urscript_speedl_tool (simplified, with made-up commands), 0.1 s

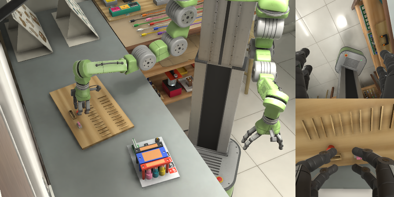R -339 1331 1303, -17 99 -3, 39 4 -92, 27, tips 18 -22 147, 18 22 147, -18 21 146, -18 -22 146. L 467 1254 1017, 0 100 0, -100 0 0, 126, tips 18 74 147, 18 -74 147, -18 -74 147, -18 74 147. Base. Camera 1415, -1 70 72, 100 1 0

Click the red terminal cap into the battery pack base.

right: speedl(in_tool([-0.077, -0.115, 0.055, -0.01, -0.09, 0.59]), a=5)
right: rq_move(200)
right: set_thumb([0.000, 0.000, 0.000])
right: set_index([0.000, 0.000, 0.000])
right: set_middle([0.000, 0.000, 0.000])
right: set_ring([0.000, 0.000, 0.000])
left: speedl(in_tool([0.000, 0.000, 0.000, 0.00, 0.00, 0.00]), a=5)
left: rq_move(0)
left: set_thumb([0.000, 0.000, 0.000])
left: set_index([0.000, 0.000, 0.000])
left: set_middle([0.000, 0.000, 0.000])
left: set_ring([0.000, 0.000, 0.000])
set_base([0.000, 0.000, 0.00])
